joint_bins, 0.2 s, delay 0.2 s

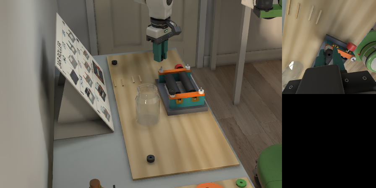R joints 59 95 -89 114 -85 89 -76, 721 -11 129, 0 0 -100, -75 -66 0, 21. Torso joints 324. Base. Camera 884 1283 796, -6 -84 -54, -100 8 -3

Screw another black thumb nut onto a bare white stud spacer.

128 128 128 128 128 128 128 30 128 128 128 128
